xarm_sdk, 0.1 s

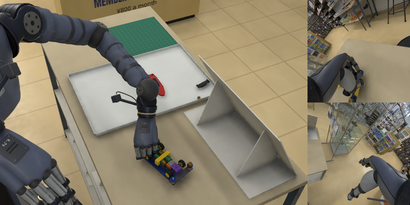R 472 -189 468, 0 0 -100, 100 0 0, 96, tips 15 -12 123, 21 106 124, 4 106 125, -13 107 122, -28 104 102. L 432 246 34, 0 0 -100, -35 94 0, 1, tips 18 -35 107, 18 -58 108, 7 -44 74, -10 -41 66, -22 -40 59. Base. Camera 789 -417 1010, -30 65 -70, 91 42 0
right.set_servo_cartesian([471.8, -189.5, 468.1, -180.0, 0.0, 89.9])
right.set_gripper_position(850)
right.move_thumb(14.9, -12.1, 123.1)
right.move_index(21.1, 105.7, 124.2)
right.move_middle(3.9, 106.3, 125.3)
right.move_ring(-12.5, 106.7, 121.6)
right.move_little(-28.1, 104.4, 102.2)
left.set_servo_cartesian([432.4, 246.3, 33.6, -180.0, 0.1, -159.3])
left.set_gripper_position(8)
left.move_thumb(17.8, -35.0, 106.5)
left.move_index(18.4, -57.6, 107.8)
left.move_middle(6.8, -44.3, 73.6)
left.move_ring(-10.0, -41.0, 65.7)
left.move_little(-21.8, -39.9, 59.1)
base.move(0.0, 0.0, 0.0)

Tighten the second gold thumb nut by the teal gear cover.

right.set_servo_cartesian([472.4, -189.0, 467.8, -180.0, 0.0, 89.9])
right.move_thumb(14.9, -12.0, 123.1)
left.set_servo_cartesian([433.2, 246.8, 32.8, -180.0, 0.1, -159.3])
left.set_gripper_position(0)
left.move_thumb(16.3, -42.8, 102.5)
left.move_index(21.4, -49.6, 103.8)
left.move_middle(6.7, -44.4, 72.8)
left.move_ring(-10.0, -41.0, 65.4)
left.move_little(-21.6, -39.9, 59.1)
base.move(0.1, 0.2, 0.0)
